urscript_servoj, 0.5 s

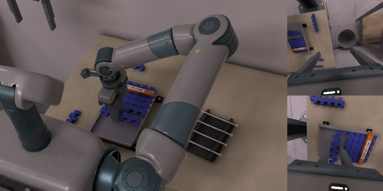R joints 107 12 -110 123 -84 68 17, 423 12 85, 0 -1 -100, 100 1 0, 36. L joints -32 134 38 103 125 -80 36, 549 359 310, 0 0 -100, 0 100 0, 128. Torso joints 701. Base. Camera -318 -479 1215, 57 30 -76, 38 -92 -8
servoj([1.8699, 0.2019, -1.9166, 2.1467, -1.4698, 1.1860, 0.2945]) # right
rq_move(182) # right
servoj([-0.5542, 2.3411, 0.6684, 1.7937, 2.1853, -1.4033, 0.6293]) # left
rq_move(0) # left
set_torso([0.701])
set_base([0.000, 0.000, 0.0000])

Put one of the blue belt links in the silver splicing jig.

servoj([1.8486, 0.1930, -1.9339, 2.1351, -1.4948, 1.1752, 0.3058]) # right
rq_move(202) # right
set_base([0.000, 0.000, -0.0001])
